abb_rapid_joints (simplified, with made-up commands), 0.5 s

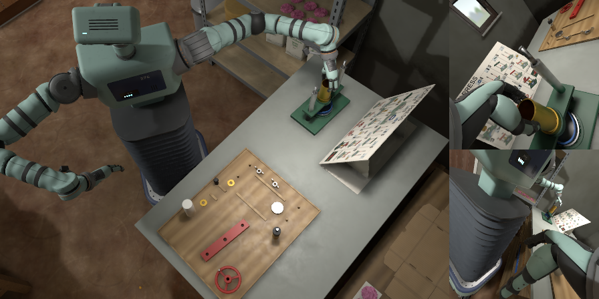R joints 61 80 -65 121 148 -77 -38, 311 -199 177, -27 0 -96, -25 97 7, 81, tips 13 -10 103, 18 89 104, 3 90 105. L joints -37 59 59 83 117 -86 -15, 197 708 187, -1 2 -100, -100 -6 1, 41, tips 13 -12 105, 18 -65 105, 3 -65 105. Torso joints 246. Base. Camera 976 129 1447, -44 8 -89, 28 96 -6
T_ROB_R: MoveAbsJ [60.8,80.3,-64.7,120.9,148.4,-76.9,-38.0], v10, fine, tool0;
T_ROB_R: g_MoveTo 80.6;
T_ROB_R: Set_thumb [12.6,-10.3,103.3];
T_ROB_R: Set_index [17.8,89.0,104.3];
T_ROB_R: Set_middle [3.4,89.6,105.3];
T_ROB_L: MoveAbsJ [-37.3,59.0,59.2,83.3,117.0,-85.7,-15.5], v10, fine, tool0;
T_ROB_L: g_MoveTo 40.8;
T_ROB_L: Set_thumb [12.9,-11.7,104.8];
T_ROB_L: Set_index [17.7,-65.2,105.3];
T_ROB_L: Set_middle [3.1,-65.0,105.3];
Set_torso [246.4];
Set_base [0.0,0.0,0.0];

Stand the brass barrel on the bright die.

T_ROB_R: MoveAbsJ [60.8,80.3,-64.7,120.9,148.4,-76.9,-38.1], v10, fine, tool0;
T_ROB_L: MoveAbsJ [-38.6,57.5,58.8,87.0,110.9,-80.6,-8.5], v30, fine, tool0;
T_ROB_L: g_MoveTo 26.3;
T_ROB_L: Set_thumb [12.5,-24.7,102.9];
T_ROB_L: Set_index [17.2,-56.9,104.2];
T_ROB_L: Set_middle [3.4,-60.0,104.2];
Set_base [-0.1,0.0,0.0];
